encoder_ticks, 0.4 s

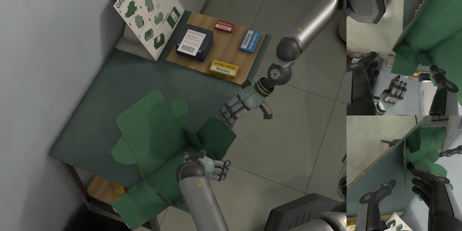R joints 83 57 -92 133 -46 -28 91, 502 -84 934, 49 47 -73, 30 70 65, 33, tips 0 -27 144, 23 25 146, 0 25 146, -23 25 146. L joints 107 49 -118 109 -40 23 -24, 517 106 934, -1 -58 -81, 100 0 -1, 117, tips 0 69 145, 23 -67 147, 0 -66 147, -23 -67 147. Torso joints 700. Base. Camera 284 731 2371, 24 -45 -86, -92 -40 -5
2987,2696,1000,3559,1527,1732,3085,33,0,-27,144,23,25,146,0,25,146,-23,25,146,3262,2605,707,3285,1591,2309,1775,117,0,69,145,23,-67,147,0,-66,147,-23,-67,147,700,0,0,2048

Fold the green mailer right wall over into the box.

2921,2633,984,3503,1604,1662,3054,28,0,-24,144,23,23,146,0,23,146,-23,23,146,3267,2603,699,3285,1596,2312,1776,118,0,69,145,23,-67,147,0,-67,146,-23,-67,147,700,0,0,2048
